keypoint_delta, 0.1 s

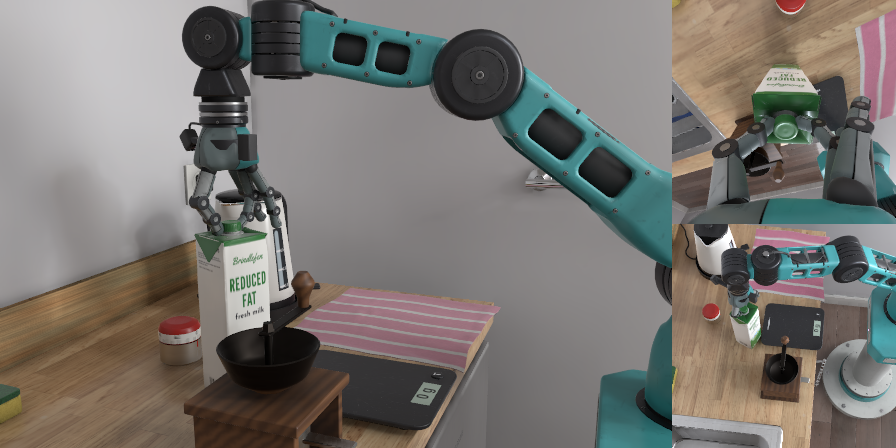R -140 163 803, -1 100 0, 67 1 74, 18, tips 0 -16 120, 19 73 119, 0 17 120, -19 65 122. Camera 395, 0 20 98, 100 1 0

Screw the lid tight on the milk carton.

R496511500510500511492500487t500528485i500502499m500459473r500499500
